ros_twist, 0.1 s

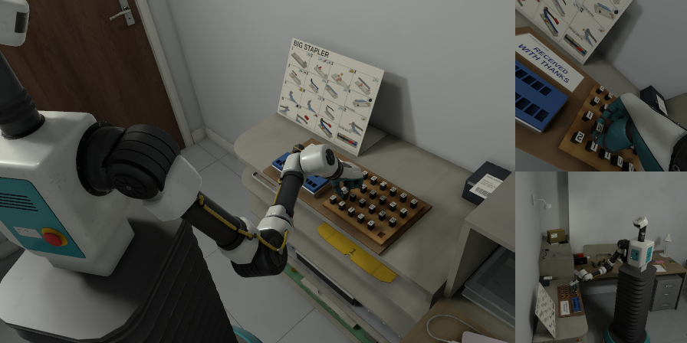R 452 -454 64, -4 -3 -100, 81 -59 -2, 4, tips 15 33 124, 16 61 126, 6 44 70, -10 41 62, -21 40 56. Base. Camera -411 -565 965, 68 30 -67, 26 -95 -15

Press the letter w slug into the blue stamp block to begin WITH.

twist: {linear: {x: 0.100, y: 0.196, z: 0.041}, angular: {x: -0.17, y: 0.27, z: -0.05}}
gripper: {position: 0.000}
thumb: {thumb_x: 0.000, thumb_y: 0.000, thumb_z: 0.000}
index: {index_x: 0.000, index_y: 0.000, index_z: 0.000}
middle: {middle_x: 0.000, middle_y: 0.000, middle_z: 0.000}
ring: {ring_x: 0.000, ring_y: 0.000, ring_z: 0.000}
little: {little_x: 0.000, little_y: 0.000, little_z: 0.000}
cmd_vel: {linear: {x: 0.000, y: 0.000}, angular: {z: 0.00}}
